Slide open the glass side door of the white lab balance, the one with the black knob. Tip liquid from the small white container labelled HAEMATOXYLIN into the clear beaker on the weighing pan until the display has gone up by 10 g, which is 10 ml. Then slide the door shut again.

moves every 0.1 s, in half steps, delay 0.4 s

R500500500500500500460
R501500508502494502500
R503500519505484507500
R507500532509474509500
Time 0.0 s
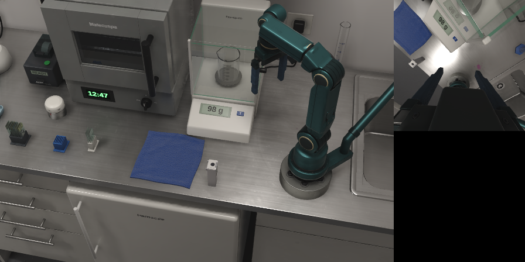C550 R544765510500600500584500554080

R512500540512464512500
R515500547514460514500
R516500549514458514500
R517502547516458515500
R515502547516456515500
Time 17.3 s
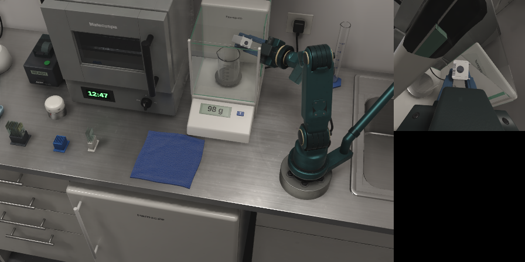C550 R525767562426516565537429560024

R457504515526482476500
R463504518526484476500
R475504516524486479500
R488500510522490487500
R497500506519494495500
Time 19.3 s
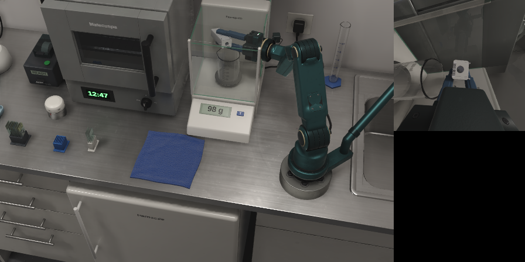C550 R510767567415511552504403526024

hold
hold
hold
hold
R500498500504498501500
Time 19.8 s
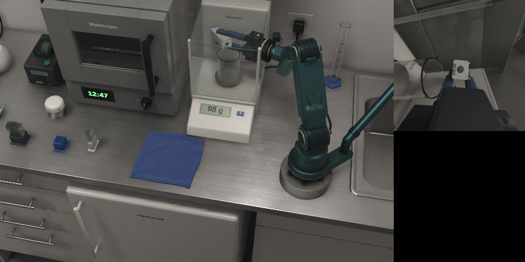C550 R510767567415509553504403523024

R500498500508498501500
hold
R500498500506500501500
hold
hold
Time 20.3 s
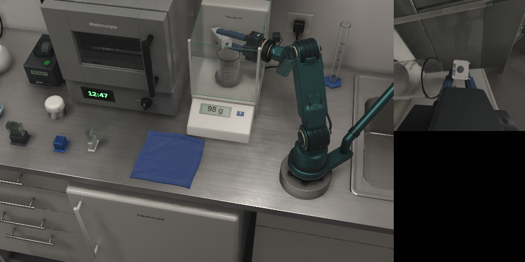C550 R510767567415508552504403522024

hold
hold
hold
hold
R500498500504500501500
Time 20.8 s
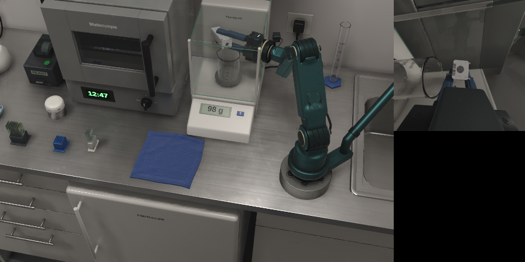C550 R510766567415506552505402519024

R500496500508500501500
hold
hold
hold
hold
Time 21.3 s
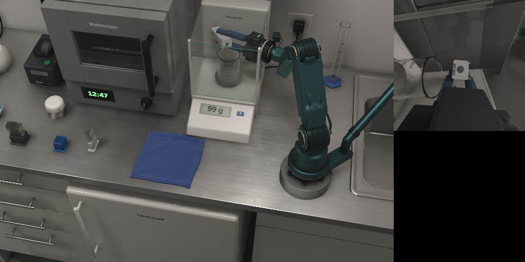C550 R510766567415505552505402518024

hold
hold
R500498502504498501500
R500498502508498501500
R500498500
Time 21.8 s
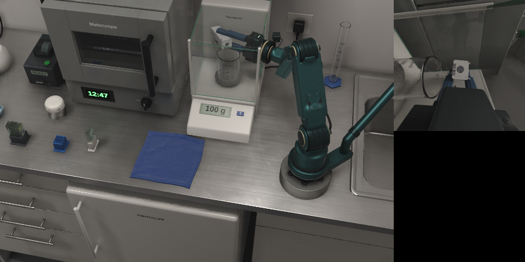C550 R510766567415504552506401516024

hold
hold
hold
hold
hold
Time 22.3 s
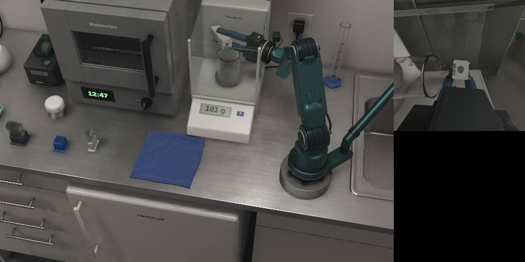C550 R510766567414501552506401513024

R500498500502500500500
R500498500504500501500
hold
hold
hold
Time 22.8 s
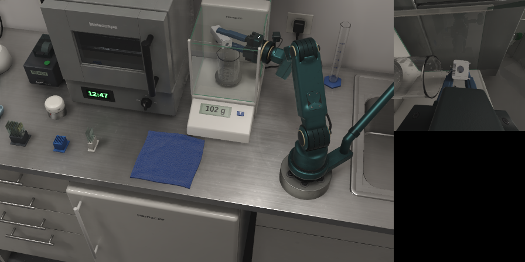C550 R510766567414501552506401512024

hold
hold
hold
R500498500502500500500
hold
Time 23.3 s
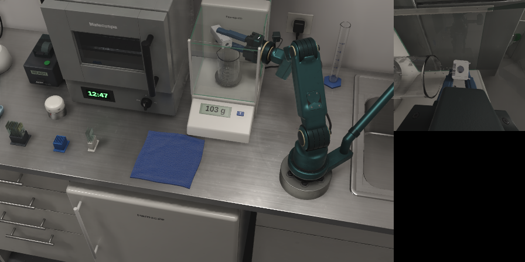C550 R510765567414500552506401511024

hold
hold
hold
hold
hold
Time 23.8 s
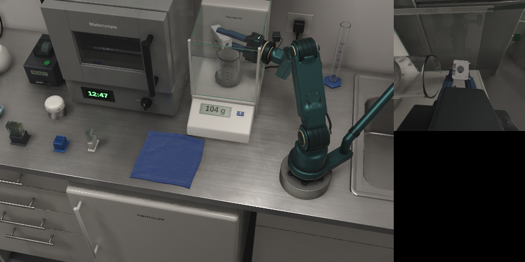C550 R510765567414500552506401510024

R500506500484502497500
R500512500470504495500
R500512500472504496500
hold
R500502500494500499500
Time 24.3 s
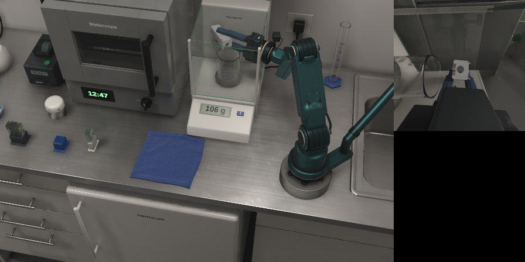C550 R510765567415500552506401510024

hold
hold
hold
hold
hold
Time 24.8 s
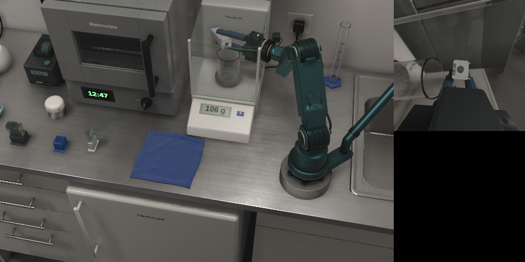C550 R510767567415509553504403524024

hold
hold
hold
hold
hold
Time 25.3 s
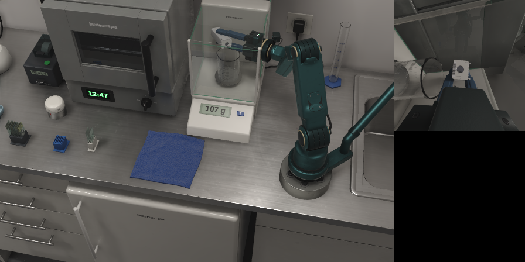C550 R510767567415509553504403524024

hold
hold
hold
hold
hold
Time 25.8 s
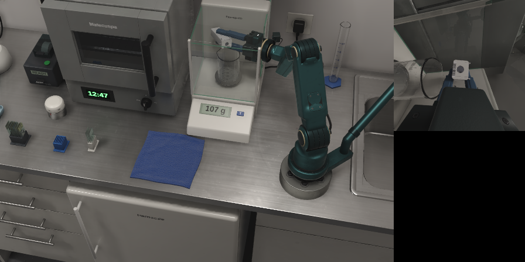C550 R510767567415509553504403524024

hold
R500494500516498503500
R500490500528498504500
R502490500526498504500
hold
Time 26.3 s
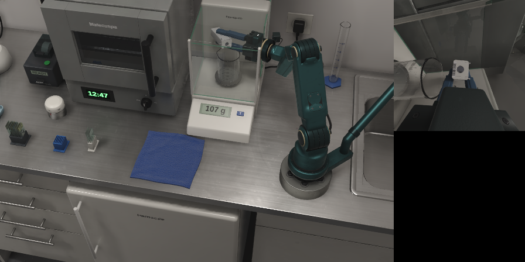C550 R510767567415509553504403524024

R500496500506500501500
hold
R500500500
hold
hold
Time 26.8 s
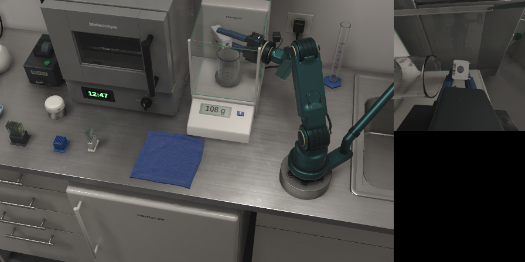C550 R510765567415501552506401511024

hold
hold
hold
hold
R498502500492500499500
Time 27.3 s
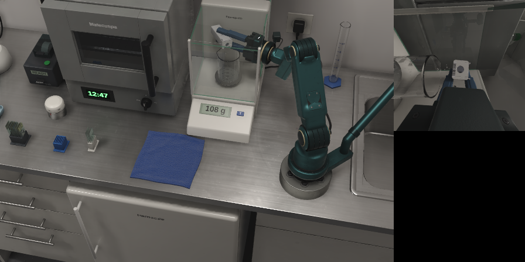C550 R510765567415500552506401511024

R498506500484502497500
R498508500476502496500
R500510500476502496500
R500506500482502497500
R502504500
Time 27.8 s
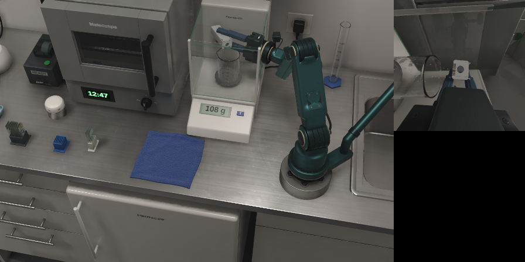C550 R510766567415502552506401513024

hold
hold
hold
hold
hold
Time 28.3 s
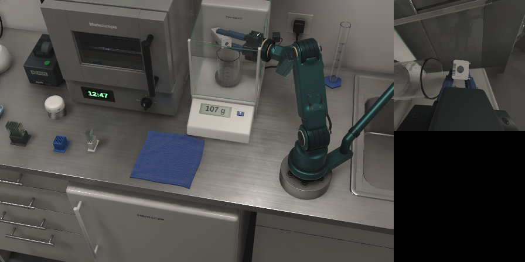C550 R510767567416510553504403525024

hold
hold
hold
hold
hold
